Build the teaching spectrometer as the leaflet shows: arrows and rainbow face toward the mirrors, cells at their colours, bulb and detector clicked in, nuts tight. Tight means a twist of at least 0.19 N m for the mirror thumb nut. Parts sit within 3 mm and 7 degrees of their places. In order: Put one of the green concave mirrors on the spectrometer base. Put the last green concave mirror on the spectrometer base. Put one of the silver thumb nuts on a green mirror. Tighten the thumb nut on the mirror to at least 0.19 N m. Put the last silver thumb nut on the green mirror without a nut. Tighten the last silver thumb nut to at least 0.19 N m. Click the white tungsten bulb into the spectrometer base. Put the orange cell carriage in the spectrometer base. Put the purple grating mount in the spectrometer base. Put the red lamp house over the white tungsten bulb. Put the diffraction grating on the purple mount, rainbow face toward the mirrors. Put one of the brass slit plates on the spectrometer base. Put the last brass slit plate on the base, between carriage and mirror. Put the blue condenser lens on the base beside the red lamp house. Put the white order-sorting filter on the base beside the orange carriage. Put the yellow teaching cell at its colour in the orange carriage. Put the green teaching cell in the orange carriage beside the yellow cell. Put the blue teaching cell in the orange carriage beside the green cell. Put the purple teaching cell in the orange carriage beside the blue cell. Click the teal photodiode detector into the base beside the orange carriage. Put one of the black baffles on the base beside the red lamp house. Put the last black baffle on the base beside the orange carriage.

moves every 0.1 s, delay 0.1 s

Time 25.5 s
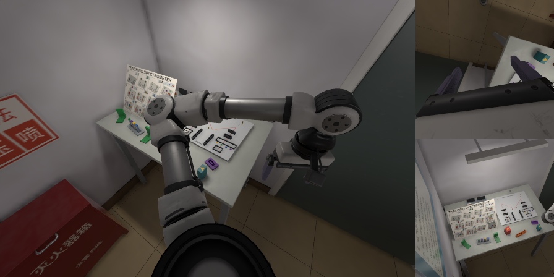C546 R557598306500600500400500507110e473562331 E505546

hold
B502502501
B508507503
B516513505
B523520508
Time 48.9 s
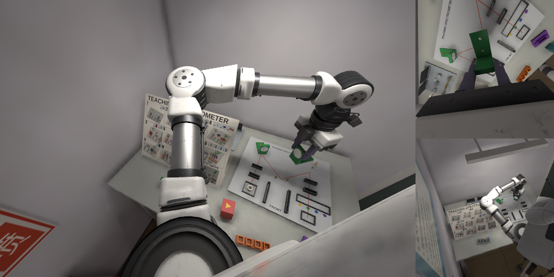C548 R585603328499600500533500406039e496549332 E480548

R559516516501481499500
R555526515501482499500
R549536513501484499500
R536545511501488499500
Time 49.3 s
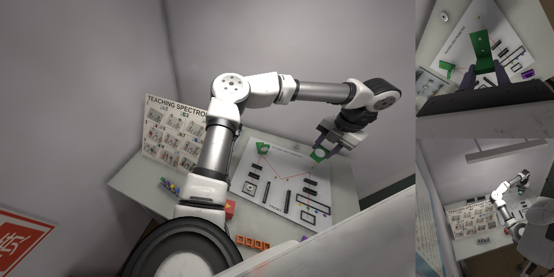C548 R609613334499600500557500418039e519555331 E480548

R524549508501492499500
R512541505501495499500
R504527503
R500514502500500500500
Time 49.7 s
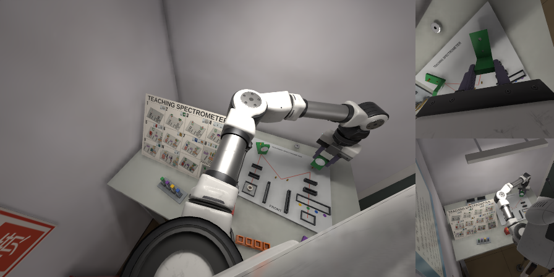C548 R616630336500600501564501423039e526563331 E480548

R500506501
R500502501
hold
hold
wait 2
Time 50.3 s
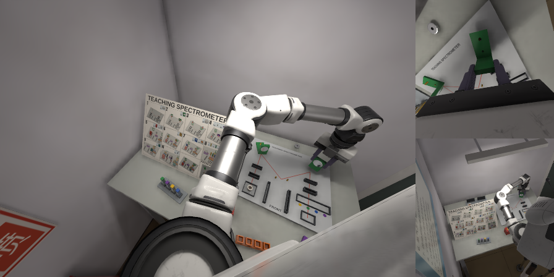C548 R616632337500600500563500423039e527564331 E480548

R499501501
R499503501501499499500
R499505501502499499500
R499505501
R500505501
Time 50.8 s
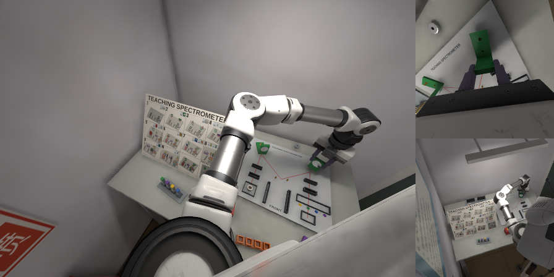C548 R616633337501600502564501423039e526565331 E480548

R500506500
R500506500
R500506500
R500505500
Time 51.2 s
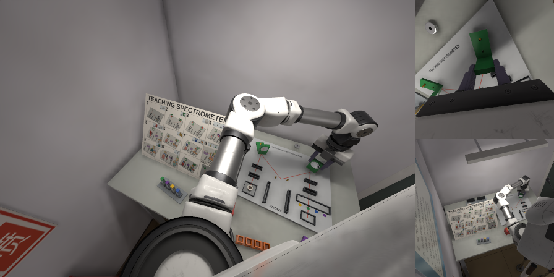C548 R616636337501600502564501423039e526566331 E480548

R500505500
R500505500
R500506500
R500506500
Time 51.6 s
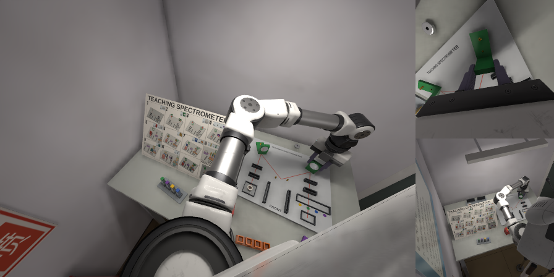C548 R616638337501600502564501423039e526567331 E480548

R500505500
R500505500
R500500500
hold
hold
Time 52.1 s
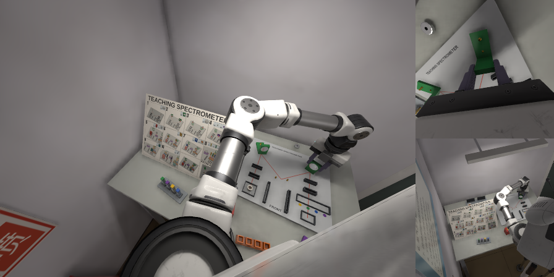C548 R616639337501600502564501423039e526567331 E480548

hold
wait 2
R500500500500500500511
hold
hold
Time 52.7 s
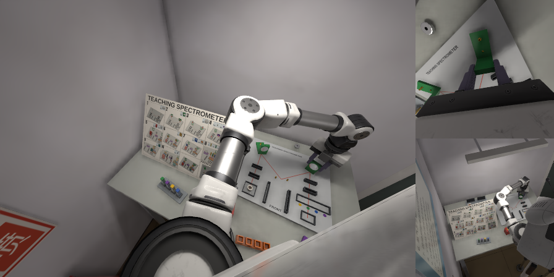C548 R616639337501600502564501423040e526567331 E480548

hold
R500496500
R500488501
R500482501
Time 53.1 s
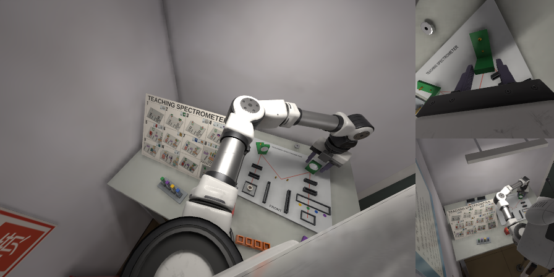C548 R616637337501600502564501423050e526566331 E480548

R500481500
R500486500
R500493500
hold
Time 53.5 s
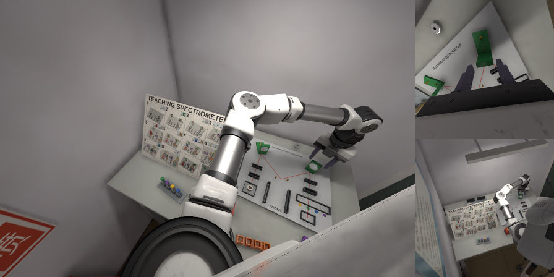C548 R616630337501600502564501423050e526563331 E480548

hold
hold
Re503488497
Re506472492
Re507467489
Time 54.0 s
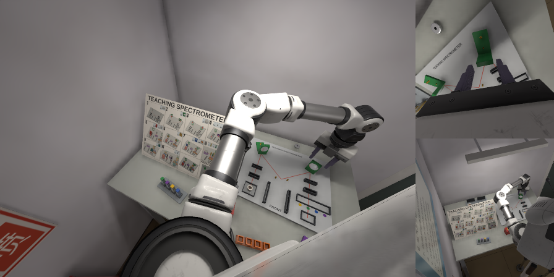C548 R616631337501600502564501423050e527558329 E480548

Re509468487
Re509470486
Re510471484
Re511474483
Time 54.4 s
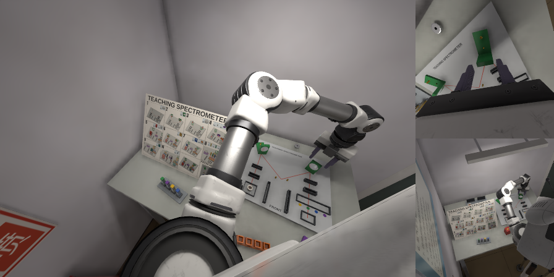C548 R616631337501600502564501423050e531545323 E480548

Re512477483
R500499501e508485488
hold
hold
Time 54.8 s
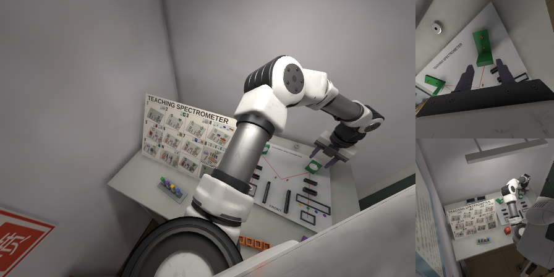C548 R616630337501600502564501423050e534538318 E480548

hold
R490499506500503500492e489502507
R479497514500508500500e477504514
R470495521500519500500e465510521
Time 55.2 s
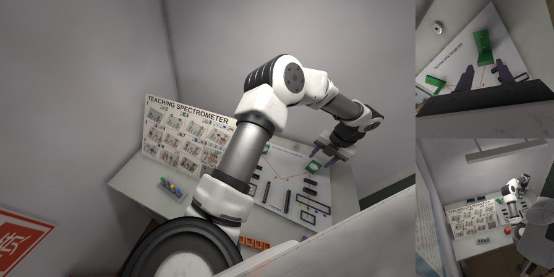C548 R613630339501600502562501421050e529539321 E480548

R466494524499530500500e456520526
R462494528499537500500e450531528
R459493531500541500500e450531523
R458492531500542500500e455520514
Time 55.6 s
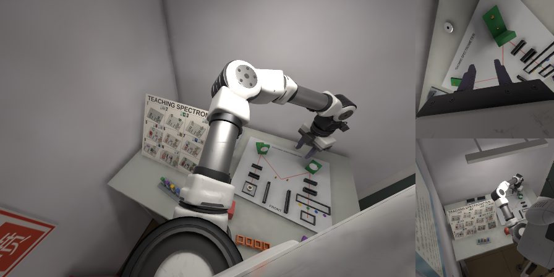C548 R597627350502600501520501402042e508549332 E480548

R458492531500542500500e461509507
R458493530500542501500
R458493530500542501500
R458493531499542500500
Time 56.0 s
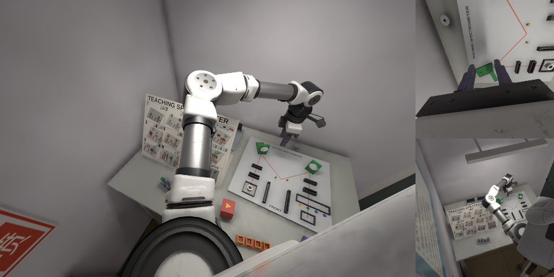C548 R579624363502600501458502409042e492553334 E480548

R458493531499542500500
R461496528500538500500
R466501525500531500500
R476508518500519501500
